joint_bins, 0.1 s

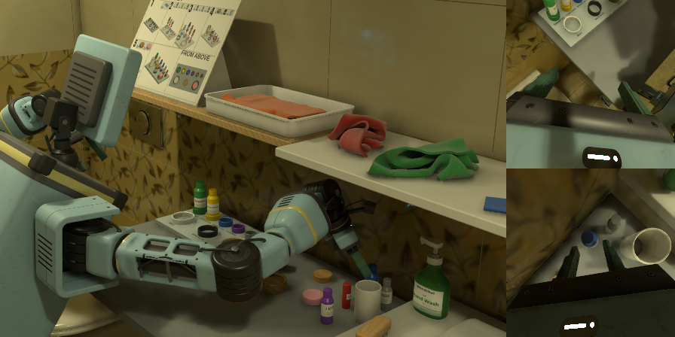R joints 121 63 -72 83 63 -84 50, 645 -523 87, 42 -27 -86, -54 -84 0, 44. L joints 95 83 -15 140 119 -82 8, 354 257 206, 35 -51 -79, -82 -58 0, 110. Torso joints 266. Base. Camera -514 -1551 832, 60 74 -31, 78 -63 0

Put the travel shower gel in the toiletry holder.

126 126 128 122 127 132 126 102 128 128 128 128 128 128 128 255 128 128 128 128
